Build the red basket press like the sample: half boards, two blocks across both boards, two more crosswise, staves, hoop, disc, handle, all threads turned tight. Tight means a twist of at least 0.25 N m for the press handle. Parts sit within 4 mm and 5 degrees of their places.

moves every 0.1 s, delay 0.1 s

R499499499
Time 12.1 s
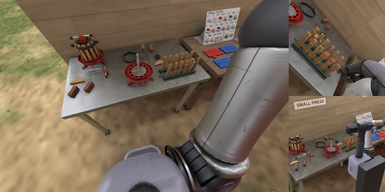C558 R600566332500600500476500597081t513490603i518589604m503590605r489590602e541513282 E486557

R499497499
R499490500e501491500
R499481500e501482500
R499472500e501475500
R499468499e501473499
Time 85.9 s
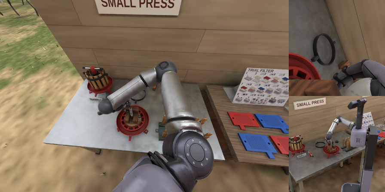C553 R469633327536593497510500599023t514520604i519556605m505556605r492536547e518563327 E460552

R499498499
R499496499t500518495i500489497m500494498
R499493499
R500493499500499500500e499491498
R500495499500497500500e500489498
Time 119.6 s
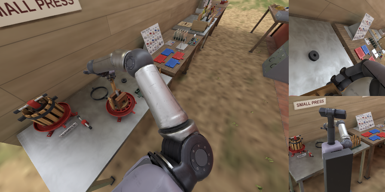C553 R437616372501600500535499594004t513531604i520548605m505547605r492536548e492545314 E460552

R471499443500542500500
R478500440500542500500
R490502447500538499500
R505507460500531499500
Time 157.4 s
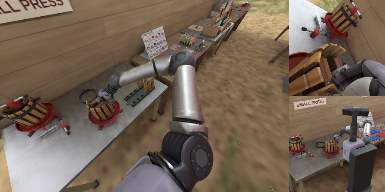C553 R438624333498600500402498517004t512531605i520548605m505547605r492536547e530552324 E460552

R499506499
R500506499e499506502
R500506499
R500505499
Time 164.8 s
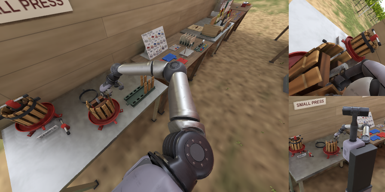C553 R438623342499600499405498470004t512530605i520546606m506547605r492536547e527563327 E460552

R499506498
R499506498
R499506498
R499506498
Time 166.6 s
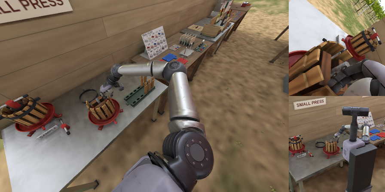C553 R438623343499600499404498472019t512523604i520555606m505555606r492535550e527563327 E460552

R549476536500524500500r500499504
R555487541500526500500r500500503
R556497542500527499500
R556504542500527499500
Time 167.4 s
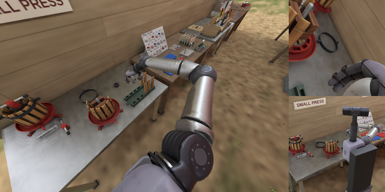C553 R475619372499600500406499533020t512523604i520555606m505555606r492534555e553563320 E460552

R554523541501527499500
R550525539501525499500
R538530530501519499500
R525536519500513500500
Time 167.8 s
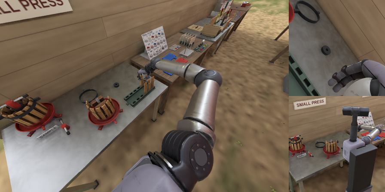C553 R493627386500600500420500561020t512523604i520555606m505555606r492534555e559566318 E460552

R512537509
R504532503t501504500i500495500m500495500
R500521500t501505500i500494500m500494500
Rt500505500i500494500m500494500
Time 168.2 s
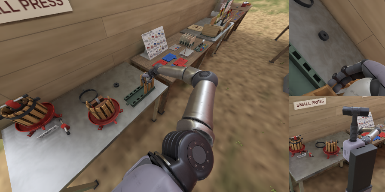C553 R498640390499600500426500567016t512525604i520553606m505553606r492534555e557569319 E460552

Rt500505500i500494500m500494500
R500499498t500504500i500494500m500494500
Rt500505500i500493499m500494499
Rt500503499i499497499m500498499
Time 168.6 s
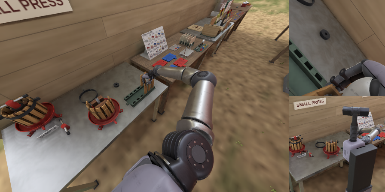C553 R498641390499600500426500567006t512528605i521547606m506546606r492534555e556569319 E460552

Rt501509497i499497498m499498498r500500499
Rt502513495i498496498m499496497r500500497
hold
R499499499t501512496i498493498m500493497
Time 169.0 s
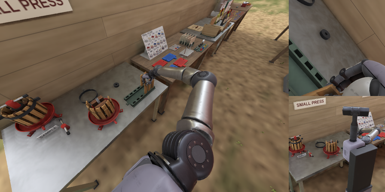C553 R498641390499600500426500567004t513530604i520546606m505546605r492534553e557569319 E460552

Rr500500498
Rr500500498
Rm499494497r500500498
R499492499
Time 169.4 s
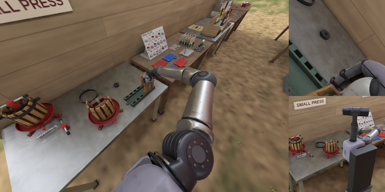C553 R498641390499600500426500567004t512530604i520546606m506546606r492534551e556569319 E460552

R499478499r500500498
R493466495500495500500
R481461489500486500500e503494497
R466465481500475500500r500501498e494497503
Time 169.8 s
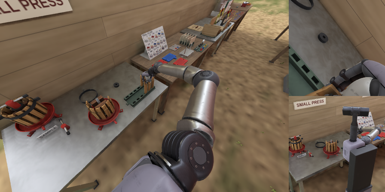C553 R497634389499600500424500565004t512530604i520546606m505546605r492534549e558568318 E460552

R454475474500466500500
R446483470500460500500
R443487469500457500500
R442487468500456500500r499501500
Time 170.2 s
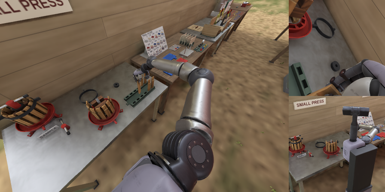C553 R479625379500600500403500522004t512530604i520546606m505546605r492535547e550567322 E460552

R442487468500456501500
R442487468500457501500
R443488468500457501500
R443488468500457501500
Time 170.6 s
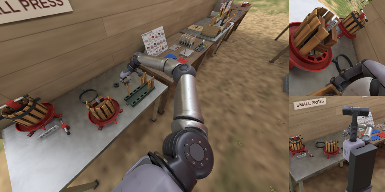C553 R461621370499600499403499476004t512530604i520546606m505546605r491536547e537566326 E460552

R443489468500457500500
R447493468500463500500
R454500467500473500500
R464506469500485501500
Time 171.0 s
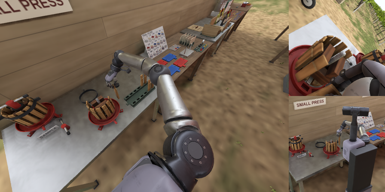C553 R440619357500600499428499430004t512530604i520546606m505546605r491536547e508568326 E460552

R473510473500493501500e485509496
R483509481e492507499
R491505489
hold
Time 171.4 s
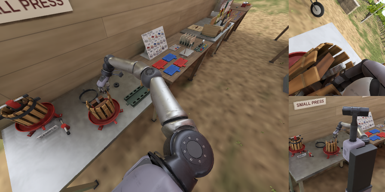C553 R433622351499600498433498426004t512530604i520546606m505546605r491536547e504569325 E460552

hold
hold
hold
R501498497
R502497495
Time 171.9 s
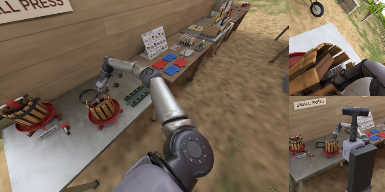C553 R432622350499600498433498426004t512530604i520546606m505546605r491536547e504569325 E460552

R503497494
R502500495
R501503497
R500505499
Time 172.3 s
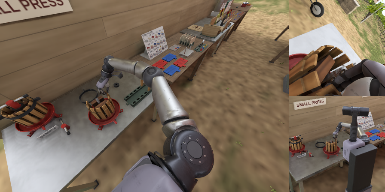C553 R433622349499600498433498426004t512530604i520546606m505546605r491536547e506569325 E460552

R499505499
R499506499
R499506499
R499506499
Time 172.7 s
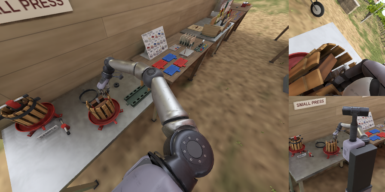C553 R433625349499600498433498426004t512530604i520546606m505546605r491536547e505570325 E460552

R499505500
R499505500
R499506500
R499505499
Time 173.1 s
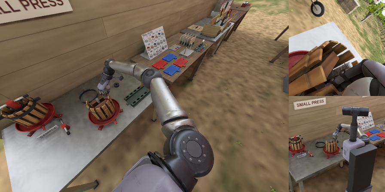C553 R433627349499600498433498426004t512530604i520546606m505546605r491536547e504571325 E460552

hold
Rt500512496m500495498
hold
hold
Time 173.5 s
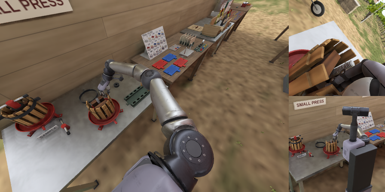C553 R432628349499600498433498426004t512530604i520546606m505546606r491536547e504572325 E460552

R500499499t501506499i500497499m500497499
R500500499t501500500i500501500m500499500
Rt500499500i500502500m500501500
Rt500498500i500503500m500503500
Rt500497500i500504500m500504500
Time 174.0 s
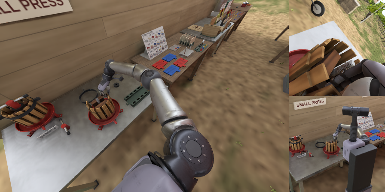C553 R433628349499600498433498426006t512528605i520547606m506547606r491536547e504572325 E460552

R500497498t500493499i499509499m499508499r500499502
R500484498t500496499i500507499m500506499r500499504
R499470498t501498500i500504500r500499504
R499461498r500499505
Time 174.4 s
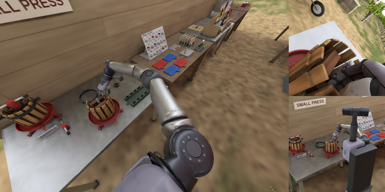C553 R433625349499600498433498426019t512523604i520555605m505554605r491535550e504570325 E460552

R500463498r501499504
R500475499r501499503
R500488499
Rr500500501
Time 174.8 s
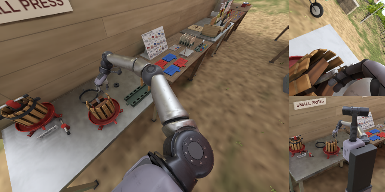C553 R432615349499600499433498426020t513523605i520555606m506555605r492534554e505565325 E460552

hold
hold
R500499498
B501500500
B506502497
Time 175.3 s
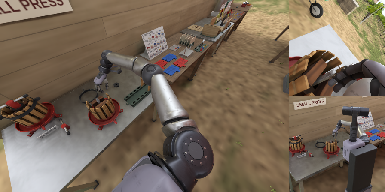C553 R432614349499600498433498426020t513523605i520555606m506555605r492534555e505565325 E460552

B516504492
B528507486
R496501501500500499500 B539510480
B549512475
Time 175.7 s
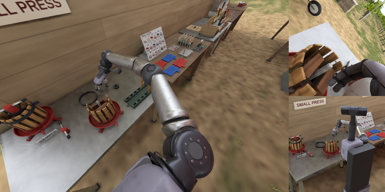C553 R432614350499600499433498426020t513523605i520555606m506555605r492534555e505565325 E460552

B557513472
B562514470
B564515468
B565515467
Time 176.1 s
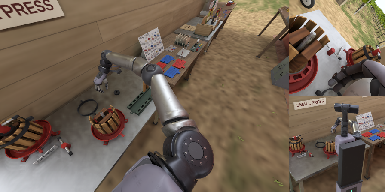C553 R432614349499600499433499426020t513523605i520555606m506555605r492534555e506565323 E460552

B564515468
B560514470
B554512473
B546510477
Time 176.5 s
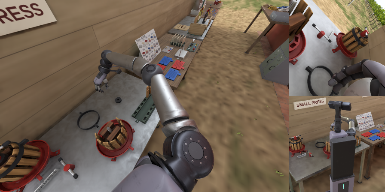C553 R433614349500600498433499426020t513523605i520555606m506555605r492534555e506565324 E460552

B537509481
B525507487
B513504493
hold
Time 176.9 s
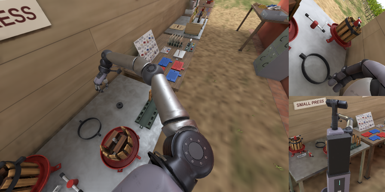C553 R433614349500600498433499426020t513523605i520555606m506555605r492534555e506565323 E460552

hold
hold
hold
R498501500
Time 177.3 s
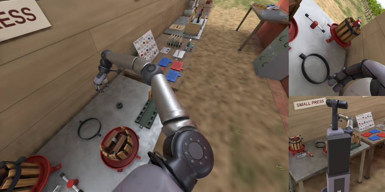C553 R432614349499600499433499426020t513523605i520555606m506555605r492534555e504565325 E460552

hold
hold
hold
hold
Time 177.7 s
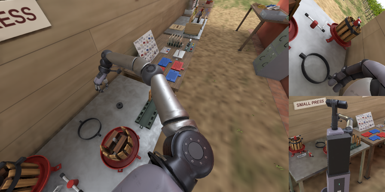C553 R432614349500600499433499426020t513523605i520555606m506555605r492534555e504565325 E460552

hold
R513501502500507500500m500501500
R529503506500514500500
R549507511500524500500
